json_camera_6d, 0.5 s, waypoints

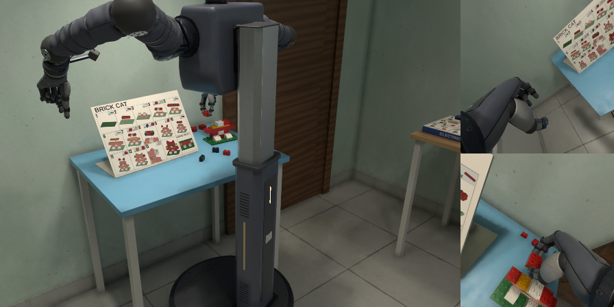R -114 -205 1989, -11 95 29, -65 -29 70, 27, tips 15 24 124, 24 66 125, 6 66 125, -10 42 56, -22 42 51. L -496 -126 1208, 1 92 39, 58 31 -75, 31, tips 15 -15 124, 15 -78 125, 6 -43 74, -10 -40 66, -21 -40 59. Base. Camera 722, -1 -92 -39
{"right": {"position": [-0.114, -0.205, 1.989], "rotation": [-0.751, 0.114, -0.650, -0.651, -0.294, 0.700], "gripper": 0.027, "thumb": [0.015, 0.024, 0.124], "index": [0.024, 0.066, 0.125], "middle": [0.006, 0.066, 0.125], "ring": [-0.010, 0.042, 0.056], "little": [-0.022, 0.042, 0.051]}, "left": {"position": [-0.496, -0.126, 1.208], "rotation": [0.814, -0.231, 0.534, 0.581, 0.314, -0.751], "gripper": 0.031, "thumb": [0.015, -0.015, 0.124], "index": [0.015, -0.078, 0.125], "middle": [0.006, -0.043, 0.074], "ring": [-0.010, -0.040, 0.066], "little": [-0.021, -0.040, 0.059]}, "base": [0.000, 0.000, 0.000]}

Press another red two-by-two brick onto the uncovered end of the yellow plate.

{"right": {"position": [-0.081, -0.180, 1.974], "rotation": [-0.837, 0.063, -0.544, -0.532, -0.327, 0.781], "gripper": 0.013, "thumb": [0.016, 0.035, 0.122], "index": [0.023, 0.059, 0.123], "middle": [0.006, 0.060, 0.123], "ring": [-0.010, 0.042, 0.056], "little": [-0.021, 0.041, 0.051]}, "left": {"position": [-0.496, -0.126, 1.207], "rotation": [0.815, -0.241, 0.526, 0.579, 0.314, -0.752], "gripper": 0.030, "thumb": [0.015, -0.015, 0.124], "index": [0.015, -0.078, 0.125], "middle": [0.006, -0.043, 0.074], "ring": [-0.010, -0.040, 0.066], "little": [-0.021, -0.040, 0.059]}, "base": [0.000, 0.000, 0.000]}
